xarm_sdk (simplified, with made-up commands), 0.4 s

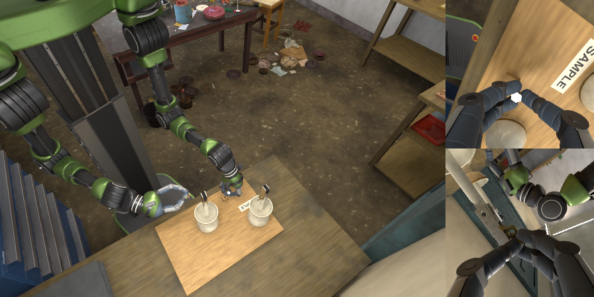R 447 -14 1075, 46 89 0, -80 42 43, 0, tips 0 -5 145, 12 5 146, -12 3 145. L 506 171 877, -4 -8 -100, 99 14 -6, 0, tips 0 9 144, 12 -6 146, -12 -9 146. Base. Camera 826 -237 1890, -40 45 -80, 76 65 -1
right.set_servo_cartesian([446.7, -14.1, 1075.2, 89.9, 64.6, 152.4])
right.set_gripper_position(0)
right.move_thumb(0.0, -4.7, 144.6)
right.move_index(11.5, 4.9, 146.1)
right.move_middle(-11.5, 2.5, 144.8)
left.set_servo_cartesian([505.6, 170.9, 876.6, -176.8, 4.1, 98.5])
left.set_gripper_position(0)
left.move_thumb(0.0, 8.9, 144.0)
left.move_index(11.5, -6.2, 146.1)
left.move_middle(-11.5, -8.7, 146.1)
base.move(0.0, 0.0, 0.0)

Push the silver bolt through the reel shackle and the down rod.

right.set_servo_cartesian([446.9, -13.9, 1075.1, 90.0, 64.6, 152.6])
right.set_gripper_position(2)
right.move_thumb(0.0, 4.6, 140.4)
right.move_index(11.5, -7.7, 139.5)
right.move_middle(-11.5, -2.3, 142.7)
left.set_servo_cartesian([515.5, 144.5, 931.7, -153.9, 24.8, 109.3])
left.move_thumb(0.0, -1.0, 139.2)
left.move_index(11.5, 2.9, 141.8)
left.move_middle(-11.5, 0.4, 142.5)
base.move(-0.1, 0.0, 0.0)
